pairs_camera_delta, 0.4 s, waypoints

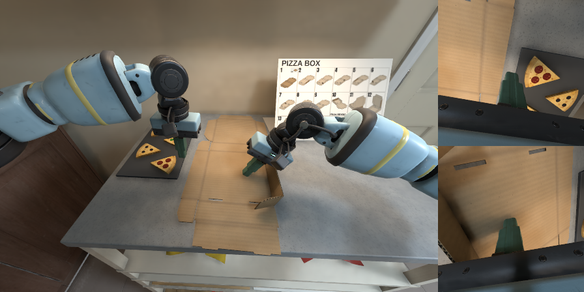R 85 76 453, -49 65 59, -87 -44 -24, 0. L -106 20 437, -2 77 63, -99 -8 7, 0. Base. Head 3 39. Camera 362, 0 -78 -63

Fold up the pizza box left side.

R: position x=+5 y=+1 z=+1 rotation rx=+0.0 ry=+0.0 rz=-0.1 | L: position x=+2 y=+0 z=+0 rotation rx=+0.0 ry=-0.3 rz=-0.3 | base forward=+0 left=+0 turn_left=+0.0 | head pan=-0.1 tilt=-0.1
